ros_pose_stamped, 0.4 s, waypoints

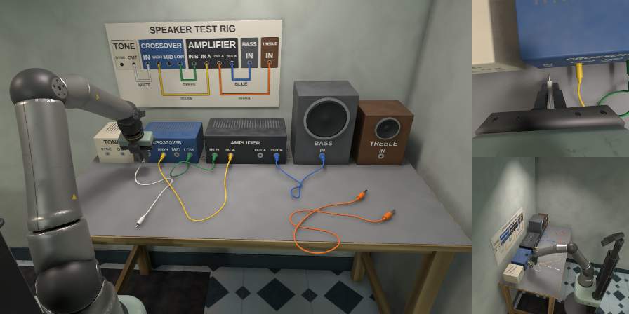R 633 35 849, 34 0 -94, -2 -100 0, 11. Base. Camera -379 -356 1431, 87 5 -49, 4 -100 -3
pose: {position: {x: 0.6333, y: 0.0352, z: 0.8491}, orientation: {x: -0.985, y: 0.011, z: -0.172, w: 0.000}}
gripper: {position: 0.0107}
base: {forward: 0.0000, left: 0.0000, turn_left: 0.000}

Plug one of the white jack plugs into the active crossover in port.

pose: {position: {x: 0.6398, y: 0.0354, z: 0.8501}, orientation: {x: -0.985, y: 0.011, z: -0.172, w: 0.000}}
gripper: {position: 0.0004}
base: {forward: 0.0000, left: -0.0001, turn_left: 0.000}
